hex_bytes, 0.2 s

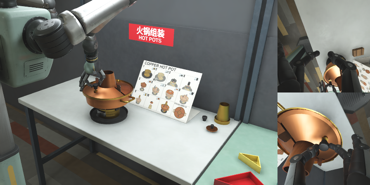R -233 515 1280, 2 98 21, -94 9 -32, 23, tips 0 -21 144, 23 81 144, 0 20 146, -23 78 145. L -499 424 1514, 1 100 0, 81 -1 58, 21, tips 0 20 145, 23 -102 129, 0 -19 146, -23 -103 129. Base. Camera 748, 0 40 92, 100 -1 0

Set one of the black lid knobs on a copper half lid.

8058088467F67FA802EF5800800800800800800800800800800800800800800800800800800D3F800800800800800800800800800800800800800800800
